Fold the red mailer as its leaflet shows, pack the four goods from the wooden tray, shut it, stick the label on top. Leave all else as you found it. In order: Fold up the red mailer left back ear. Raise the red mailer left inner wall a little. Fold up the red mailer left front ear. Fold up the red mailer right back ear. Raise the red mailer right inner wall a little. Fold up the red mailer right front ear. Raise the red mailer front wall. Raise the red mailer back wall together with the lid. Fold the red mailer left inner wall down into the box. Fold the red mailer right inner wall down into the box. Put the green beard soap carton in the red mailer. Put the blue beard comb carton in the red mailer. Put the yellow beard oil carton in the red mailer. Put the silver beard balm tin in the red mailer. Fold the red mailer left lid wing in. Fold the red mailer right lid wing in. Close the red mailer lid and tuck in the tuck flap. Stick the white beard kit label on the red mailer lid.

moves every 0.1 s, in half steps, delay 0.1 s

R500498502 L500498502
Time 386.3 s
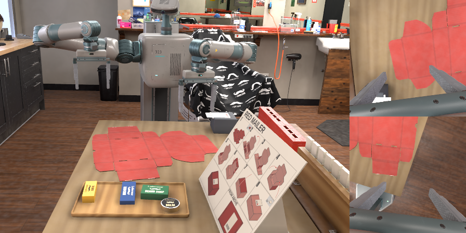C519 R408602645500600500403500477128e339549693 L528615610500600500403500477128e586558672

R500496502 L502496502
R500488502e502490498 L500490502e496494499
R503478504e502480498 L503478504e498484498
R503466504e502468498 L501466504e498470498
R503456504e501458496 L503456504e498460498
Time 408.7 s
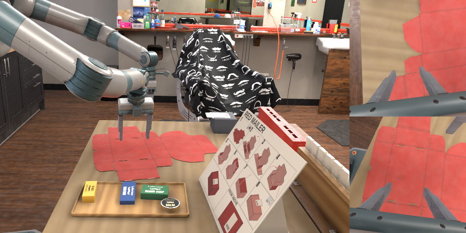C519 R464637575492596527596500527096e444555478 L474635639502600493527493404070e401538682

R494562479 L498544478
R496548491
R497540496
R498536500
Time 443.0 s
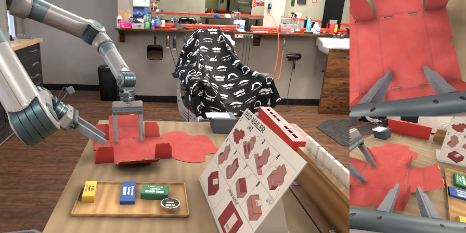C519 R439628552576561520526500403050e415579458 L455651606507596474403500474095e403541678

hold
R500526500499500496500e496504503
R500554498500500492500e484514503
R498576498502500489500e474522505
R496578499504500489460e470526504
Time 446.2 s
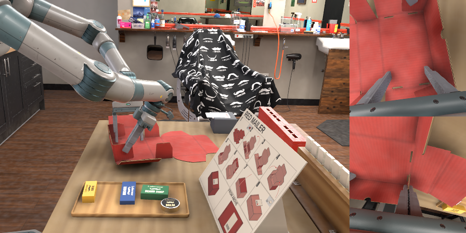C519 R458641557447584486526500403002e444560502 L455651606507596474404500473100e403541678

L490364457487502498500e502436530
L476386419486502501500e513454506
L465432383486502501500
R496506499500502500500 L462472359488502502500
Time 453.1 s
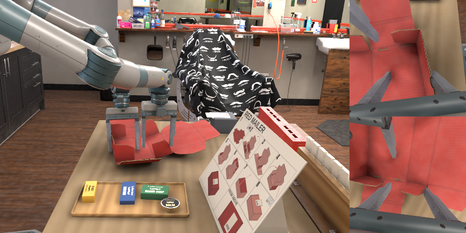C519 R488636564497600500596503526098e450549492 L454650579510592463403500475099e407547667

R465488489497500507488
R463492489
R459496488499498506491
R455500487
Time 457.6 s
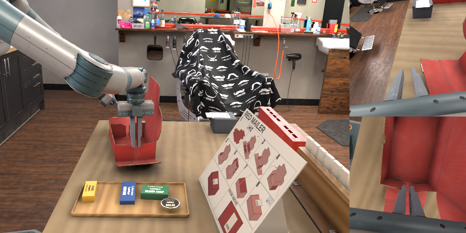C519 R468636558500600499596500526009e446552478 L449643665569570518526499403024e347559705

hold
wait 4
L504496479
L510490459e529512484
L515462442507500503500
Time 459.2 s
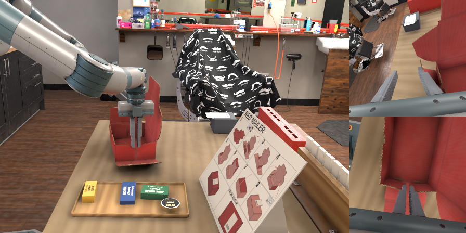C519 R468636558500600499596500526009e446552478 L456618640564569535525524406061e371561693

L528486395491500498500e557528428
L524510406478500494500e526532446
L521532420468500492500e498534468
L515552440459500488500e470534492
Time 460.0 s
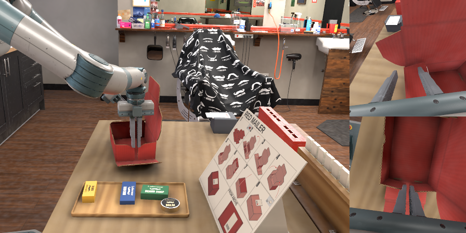C519 R468636558500600500596500526009e446552478 L463626617570570514527493404061e375572680

L501568484492502500500
L500564488509502502500e504520471
L501560496517500505493e518516466
L499554504522500506500
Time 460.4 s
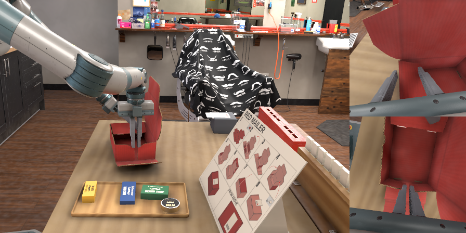C519 R468636558500600500596500526009e446552478 L463637614571570510526487404059e370577678

L496546511522500508487
L495538515518500507500
L496532509
L496522511
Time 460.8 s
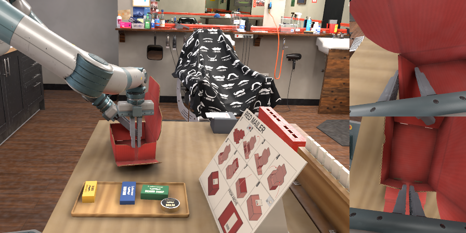C519 R468636558500600500596500526009e446552478 L463644615569570518526499404042e373578674

hold
hold
L498500502500500500485
hold
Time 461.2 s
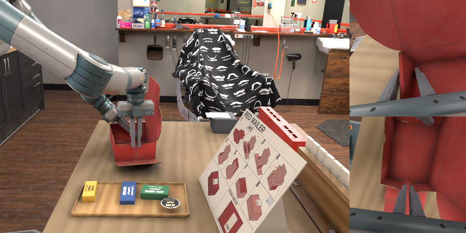C519 R468636558500600500596500526009e446552478 L463646616568571518526500404039e372579674

hold
hold
L500498500500500500490
L499496506501500496490
L496494511503500493490
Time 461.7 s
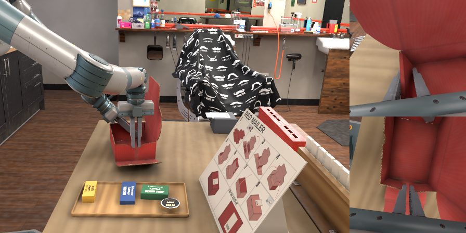C519 R468636558500600500596500526009e446552478 L462646617568571518526499404028e372579674

L496490513506500489490
L496490511507500486490
L498490509506498489490
L497492507505500493490
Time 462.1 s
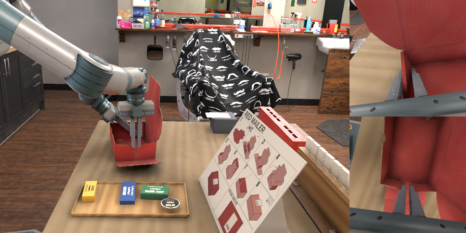C519 R469636558500600500596500526009e446552478 L462645618572567519526499403021e369580675

L499494504504500497491
L498496502502500500491
L500498502502500500492
L500498500502500500493
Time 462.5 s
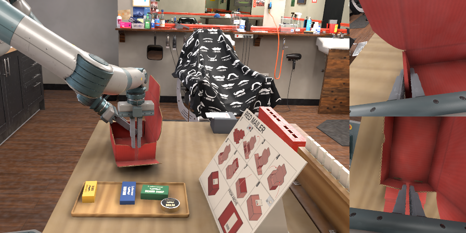C519 R469636558500600500596500526009e446552478 L462644619574565519526499403014e368580675

L500498500502500500494
L500498498500500500495
L500498498500500498495
L500498498500500498495
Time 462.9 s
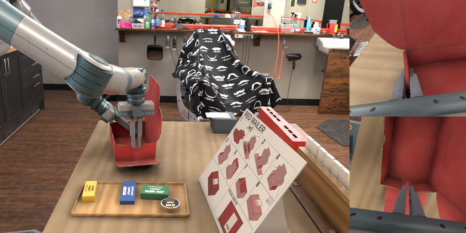C519 R468636558500600500596500526009e446552478 L462644619574564520527500404010e368580675

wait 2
R496484503500502502500 L500504498
R496456509502510502500 L500510498
R492436532503534505500 L500514498e502500498
R489432557506560509500 L498514500
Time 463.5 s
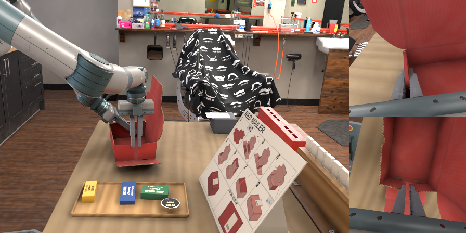C519 R468634558500600500597500525012e446551478 L462645619574564520526500404009e368581675

R482448583507578513500 L496510503500500500500
R479470600507586513488
R479488608507588513500
R481496612509588513500
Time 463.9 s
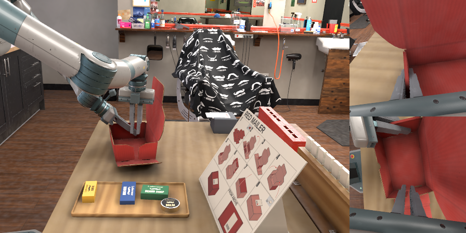C519 R466625569495600504599506487011e448552485 L462646619574564520526500404009e369580675

R483496611509590513500e489532578
R481496610509590513500
R481496612509590513500
R481498612509588513500
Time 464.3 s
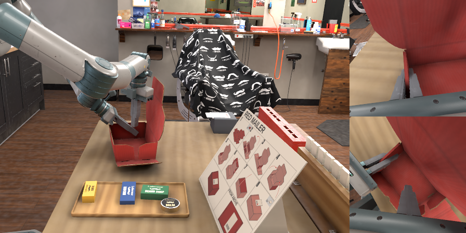C519 R463625588491599512580514441000e446557498 L462646619574564520526500404009e369580675

R483504611509590513500
R483512607509584513500
R482522595506562509500
R483534579
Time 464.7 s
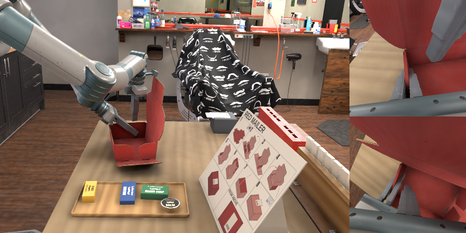C519 R461625606492598520540522411000e441563511 L462646619574564520526500404009e369580675

R488538551502514502500
R492538524
R496536503
R497534495
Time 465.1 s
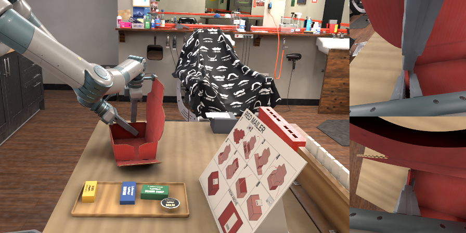C519 R458631617493597523526524406000e437567520 L462646619574564520526499403009e369580675

R494536491e493510495
R494542489
R494544489
hold
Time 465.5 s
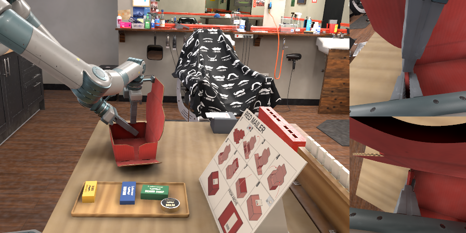C519 R458632617494597525526526407000e437567520 L462646619574564520526500403009e369580675

hold
hold
hold
L496508503500500500506
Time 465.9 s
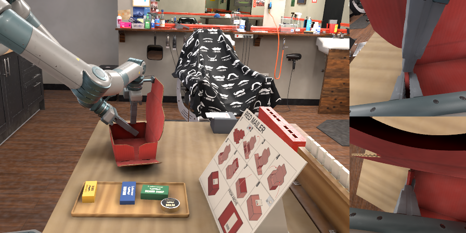C519 R458633617493596526526526407000e437567519 L462646619574564520526500404009e369580674

hold
hold
hold
hold
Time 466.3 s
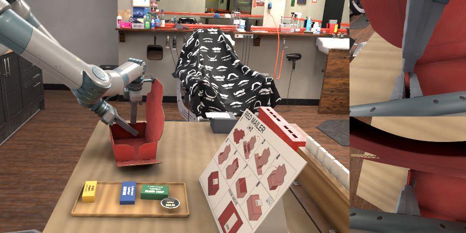C519 R458633617493596526526526407000e437567519 L462646619574564520526500403010e369580674

hold
hold
R485510476 L496506503500500500490
R480482459
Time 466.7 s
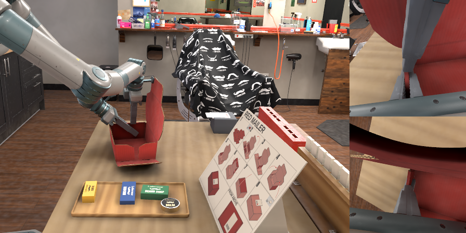C519 R458633617493596525526526407000e437567519 L462646619574564520526500403010e369580674

R477450427
R487418403499500496500
R508424374500500490500
R527450356499502484500e513480361
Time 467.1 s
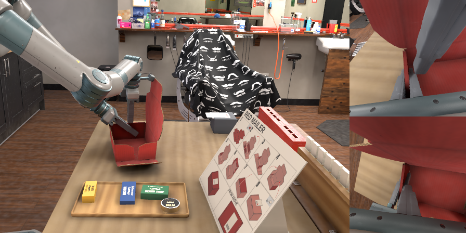C519 R456627608494597524525524406000e438568510 L462646619574564519526499403009e369581675

R543476345499502474500e503482351
R553486343497504466500e492482347
R554492342498504460500e480484345
R557490344498504458524
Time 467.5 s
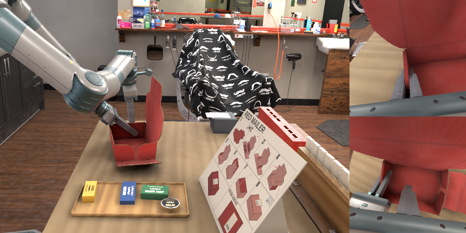C519 R462621584507597523527521406000e439565486 L462646619574564520526500403009e368581675

R557490344498504458500
R555490344498506458500
R555490344500506457500 L496510501
R555490344500506457500e434466360 L496514501
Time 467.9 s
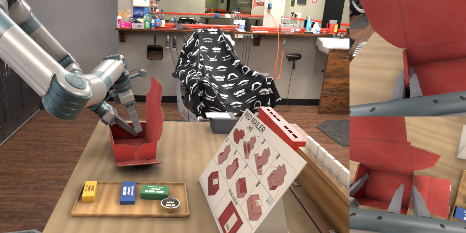C519 R471620558531593522529513405024e433562460 L462646619574564520526500403009e368581675

R555488344500504457500e429458365
R555492346497504456500e424458374
R557512356497504456500e420470394
R554540373498506458500e423490419
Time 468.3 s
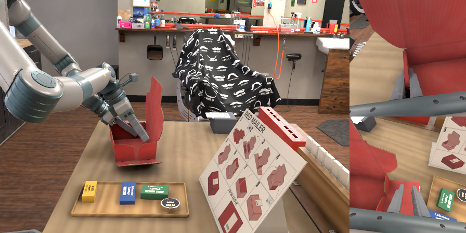C519 R480618532553582521528506404024e421556437 L462646619574564520526500403009e369580675

R546580413500504469500
R532614455
R520620490
R513606506 L496514503
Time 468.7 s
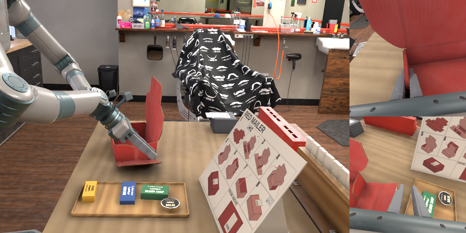C519 R489629515568571519527501404024e411557428 L462646619574564520526500403009e369580675

R505568507
R501534506
hold
hold
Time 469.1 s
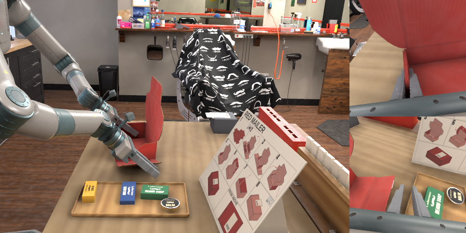C519 R491642516568571519527500404024e409564433 L462646619574564520526500403009e369580675

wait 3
R498498502
R498496502
hold
hold
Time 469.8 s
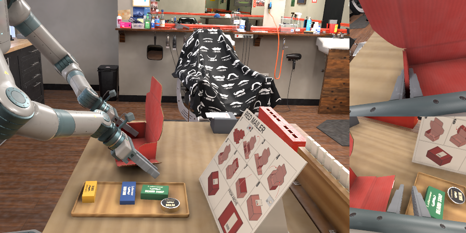C519 R490643516568571519526500404024e409564433 L462647619574564520526500403009e369580675

hold
R492496520
R487490537498502500500e513512524
R482462554494502499500e523512532
R483430558487502496512e534506536
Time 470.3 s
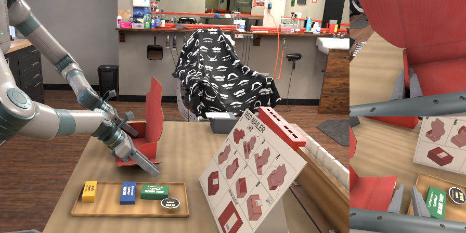C519 R490642518568571519526500404024e409565434 L462647619574564520526500403009e369580675

R482406565478500494500e544506546
R479400569472500493527e554510565
R477402580468500492500e560518588
R476410586466500491513e562526608
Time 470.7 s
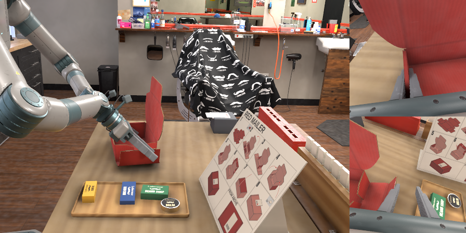C519 R487629528570570511525490404049e415566441 L462647619574564520526500404009e369580674

R474426597474500493500e555530615
R472446603e545532613
R470466608500500500500e530532602
R470486606511500502500e515532589
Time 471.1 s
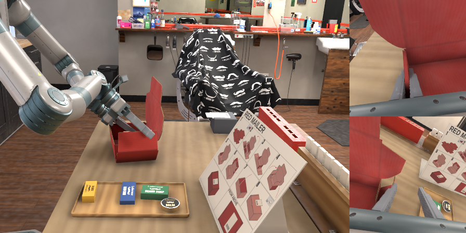C519 R483617542573569501525475406062e424570458 L462647619574564520526500404009e369581674

R474508595524500506500
R477530580532500508500
R481550561541500510500
R486564544543500512500
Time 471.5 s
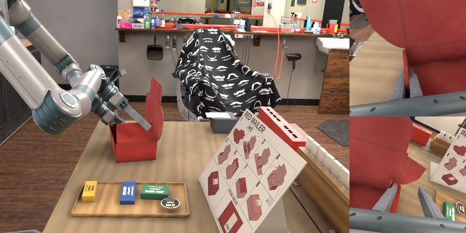C519 R479617559571570508525485404062e425576469 L462647619574564520526500403009e369581674

R490570531545498513500
R492574522541498512500e455518460
R491572518e467518480
R493570514509500502500e479520506
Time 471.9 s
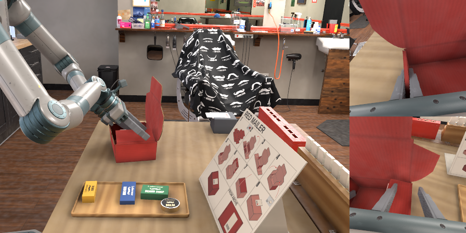C519 R477627565567570525525510404062e417581465 L462647619574564520526500404009e369581674

R494564509491500498500
R498560502481500496492
R501552496476500494500
R502546489476500494487
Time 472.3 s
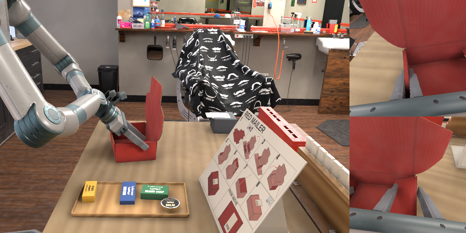C519 R477638567567570526525511404054e414584467 L462647619574564520526500404009e369581674

R503536485
R502532487492500500484
R502518487
R499512496498500500471
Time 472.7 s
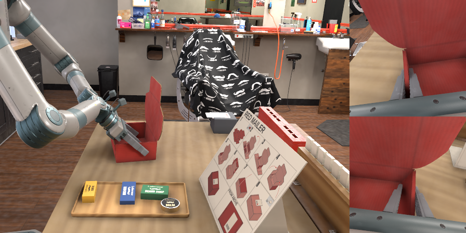C519 R477645564569570518525500403028e414586470 L462647619574564520526500404009e369581674

R500504490499500496500
R501502485501500494500
R501498484502500487500
R499496486501502485500
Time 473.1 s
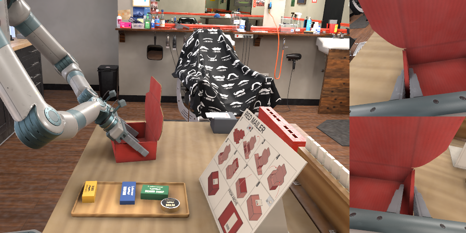C519 R478645564569569520526501404023e413586469 L462647619574564520526500404009e369581674

R500494490500502488500
hold
R500496498
hold
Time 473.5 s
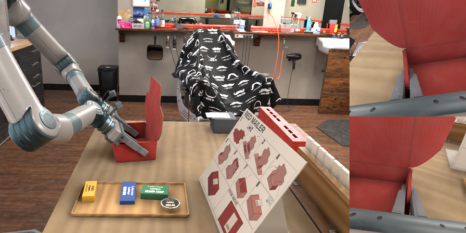C519 R478644562574565520526501403009e410587467 L462647619574564520526500403009e369581675

hold
L498498500
hold
hold
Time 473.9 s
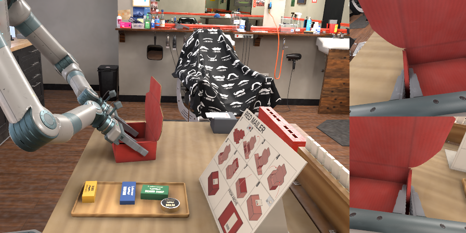C519 R478644562574565520526500403009e410587467 L462647619574564520526500403009e369581675

R498496500
hold
hold
R498502500 L498498498500500500513
R498510500
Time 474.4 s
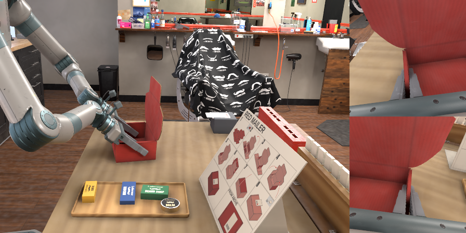C519 R478644562574564520526500403009e410587467 L462647619574564520526500403009e368581675

R498516500 L500500500
R498518500 L498496500
R498520500 L492472500
L485442497498500502500
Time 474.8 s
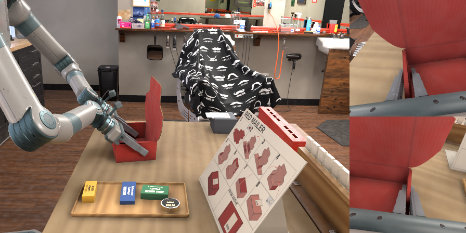C519 R478644562574564520526500403009e410587467 L462646619574564520526500403022e368581674

L475402495492502512500e516460540
L471378485485504525500e536440546
L481378455476506542500e568432525
L500398416472508552500e595440487
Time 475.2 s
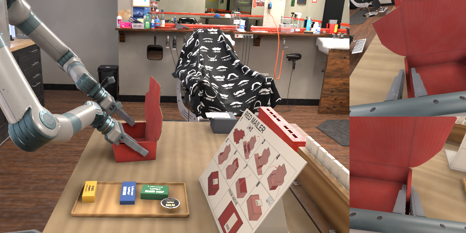C519 R478645562574564520526500403009e410587467 L458631617569571516525497403022e370576679

L522438375468510557500e617456442
L540472351467510560478e622470407
L549496337465510560500e619478383
L551504335465508560500
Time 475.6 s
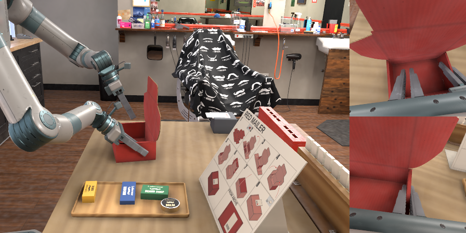C519 R478645562574564520526500403009e410587467 L462622598543590499523488403000e387568674

L549510337465508558500
L547518344468508553500
L537532368477506537500
L529542398
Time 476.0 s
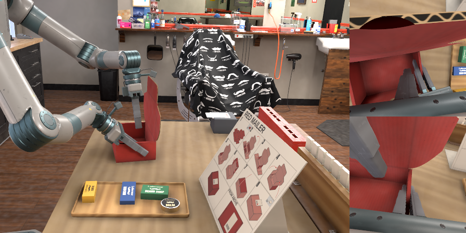C519 R478645562574564520526500403009e410587467 L470624572512597480524478406000e404565651

L515546442
L506544476498500500500
L498540498
L495538507
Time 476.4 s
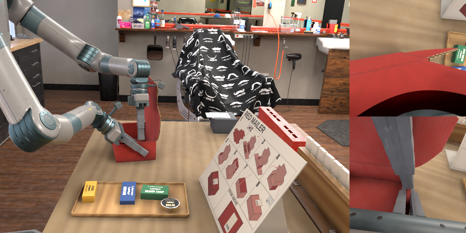C519 R478645562574564520526500403009e410587467 L473631562506597476525476406000e408566637

L493532507
L493536507
L491536508
hold
